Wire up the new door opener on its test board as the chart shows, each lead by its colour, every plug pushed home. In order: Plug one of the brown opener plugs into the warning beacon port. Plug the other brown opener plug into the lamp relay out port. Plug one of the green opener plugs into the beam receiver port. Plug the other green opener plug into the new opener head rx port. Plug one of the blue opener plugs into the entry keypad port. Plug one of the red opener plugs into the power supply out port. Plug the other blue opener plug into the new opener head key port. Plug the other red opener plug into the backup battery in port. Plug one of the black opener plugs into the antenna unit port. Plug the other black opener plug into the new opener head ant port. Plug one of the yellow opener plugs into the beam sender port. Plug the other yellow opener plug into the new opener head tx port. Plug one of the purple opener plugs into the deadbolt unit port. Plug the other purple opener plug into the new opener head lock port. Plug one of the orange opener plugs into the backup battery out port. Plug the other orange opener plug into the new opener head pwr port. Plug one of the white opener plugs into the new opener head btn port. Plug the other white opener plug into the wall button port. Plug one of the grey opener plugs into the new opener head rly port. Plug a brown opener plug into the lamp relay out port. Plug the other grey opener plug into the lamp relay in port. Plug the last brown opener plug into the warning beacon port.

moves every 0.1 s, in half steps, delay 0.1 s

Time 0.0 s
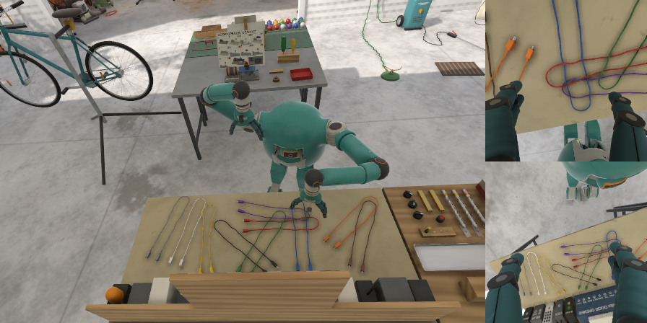C548 R484702473501600500595499469126t500425646i512574647m488574647e441680522 L550763405501600500405500530126t500575645i512426647m488426647e619720424

hold
R500492502e505488509 L500492500
R500476504498500500500e506472513 L500474502498500500500e496496500
R503458506e503462508 L500454502e494486503
R503448506498500500500e500462496 L500444502498500500500e493472507
R501444508496500500500e500462496 L500442500e493464511
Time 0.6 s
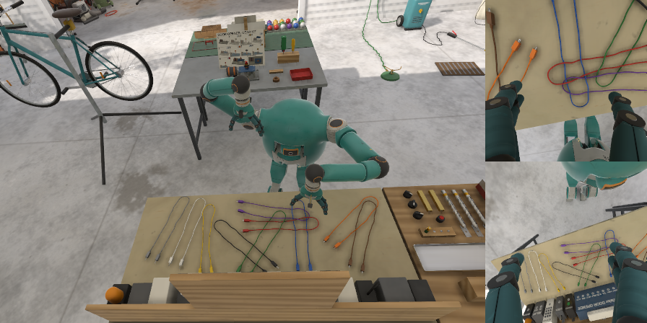C548 R484693474500600498595499469126t500425646i512574647m488574647e442673523 L550754405500600499405500530126t500575645i512426647m488426647e618716425

R504436520494500503500e506452519 L500452500500500500500e493464513
R510428533490500503500e510442537 L500464500e496464515
R510440533488500503500e507446541 L500484500502500500500e496470519
R504474516e501470524 L500506498504500500500e495492509
L498512496
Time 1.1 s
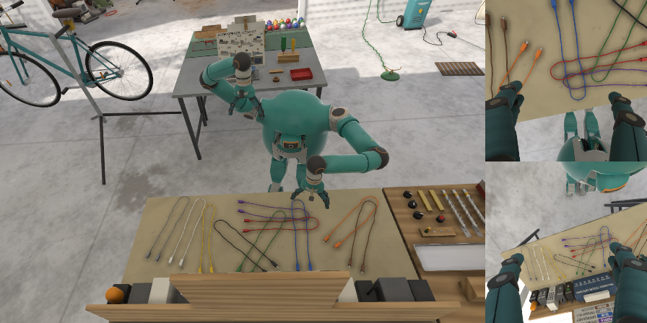C548 R486678481498599490595499470126t500425646i512574647m488574647e443660531 L550746405500600500405500530126t500575645i512426647m488426647e617708429

hold
hold
L502494502
Rt500504500i500496500m500496500 Lt500496500i500504500m500504500
R498502500t500512500i500488500m500488500 L504500502t500488500i500512500m500512500
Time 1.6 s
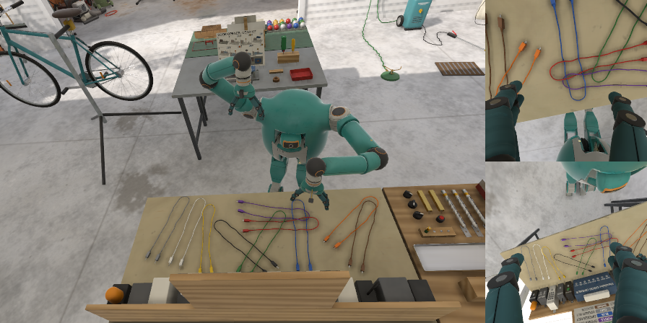C548 R486678480498600491595499469126t500426646i512573647m488573647e443660531 L550747405500600501405500530126t500574646i512427647m488427647e616709429

R498506498 L506500503t500488500i500512500m500512500e508490503
R498504500t500510499i500490499m500490499 Lt500490500i500511500m500511500
Rt500507499i500490499m500489499 Lt500493500i500511500m500511500
Rt500506500i500489500m500489500 L500500500t500494500i500511500m500511500
R500500500t500506500i500488500m500488500 Lt500495500i500511500m500511500
